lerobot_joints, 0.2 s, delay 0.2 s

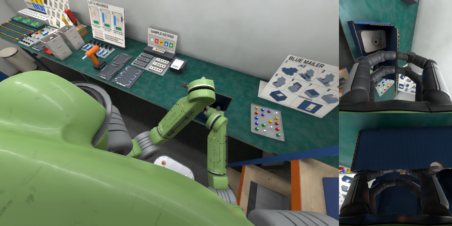R joints -25 -22 36 100 138 85 88, 534 -58 80, 71 3 -70, -4 100 0, 0, tips 18 -7 130, 18 5 131, -18 6 131, -18 -6 131. L joints -32 -28 71 96 17 -121 -117, 505 51 265, 72 3 -69, 69 2 72, 0, tips 18 6 129, 18 -5 130, -18 -6 130, -18 5 129. Torso joints 693. Base. Camera 86 29 720, 42 22 -88, 46 -89 0
{"right_j1.pos": -25.5, "right_j2.pos": -21.7, "right_j3.pos": 35.6, "right_j4.pos": 99.6, "right_j5.pos": 138.4, "right_j6.pos": 84.9, "right_j7.pos": 87.5, "right_grip.pos": 0, "right_thumb_x.pos": 17.9, "right_thumb_y.pos": -7.2, "right_thumb_z.pos": 130.4, "right_index_x.pos": 18.4, "right_index_y.pos": 4.6, "right_index_z.pos": 130.7, "right_middle_x.pos": -18.4, "right_middle_y.pos": 5.5, "right_middle_z.pos": 131.1, "right_ring_x.pos": -18.4, "right_ring_y.pos": -6.0, "right_ring_z.pos": 131.1, "left_j1.pos": -32.0, "left_j2.pos": -27.9, "left_j3.pos": 71.1, "left_j4.pos": 95.8, "left_j5.pos": 17.3, "left_j6.pos": -121.1, "left_j7.pos": -116.9, "left_grip.pos": 0, "left_thumb_x.pos": 18.1, "left_thumb_y.pos": 6.0, "left_thumb_z.pos": 129.1, "left_index_x.pos": 18.4, "left_index_y.pos": -5.3, "left_index_z.pos": 129.6, "left_middle_x.pos": -18.4, "left_middle_y.pos": -5.9, "left_middle_z.pos": 130.3, "left_ring_x.pos": -18.4, "left_ring_y.pos": 5.0, "left_ring_z.pos": 129.4, "t1.pos": 692.5, "forward.pos": 0.0, "left.pos": 0.0, "turn_left.pos": 0.0}

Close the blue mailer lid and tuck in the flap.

{"right_j1.pos": -25.4, "right_j2.pos": -21.5, "right_j3.pos": 35.7, "right_j4.pos": 99.5, "right_j5.pos": 138.4, "right_j6.pos": 85.0, "right_j7.pos": 87.5, "right_grip.pos": 0, "right_thumb_x.pos": 17.9, "right_thumb_y.pos": -2.2, "right_thumb_z.pos": 127.4, "right_index_x.pos": 18.4, "right_index_y.pos": -3.4, "right_index_z.pos": 125.7, "right_middle_x.pos": -18.4, "right_middle_y.pos": -3.5, "right_middle_z.pos": 126.1, "right_ring_x.pos": -18.4, "right_ring_y.pos": 3.0, "right_ring_z.pos": 126.1, "left_j1.pos": -35.5, "left_j2.pos": -33.2, "left_j3.pos": 64.0, "left_j4.pos": 103.3, "left_j5.pos": 7.9, "left_j6.pos": -111.1, "left_j7.pos": -117.8, "left_grip.pos": 0, "left_thumb_x.pos": 18.1, "left_thumb_y.pos": -3.8, "left_thumb_z.pos": 123.2, "left_index_x.pos": 18.4, "left_index_y.pos": 9.2, "left_index_z.pos": 119.8, "left_middle_x.pos": -18.4, "left_middle_y.pos": 11.6, "left_middle_z.pos": 118.6, "left_ring_x.pos": -18.4, "left_ring_y.pos": -12.0, "left_ring_z.pos": 119.5, "t1.pos": 692.1, "forward.pos": 0.2, "left.pos": 0.1, "turn_left.pos": 0.0}
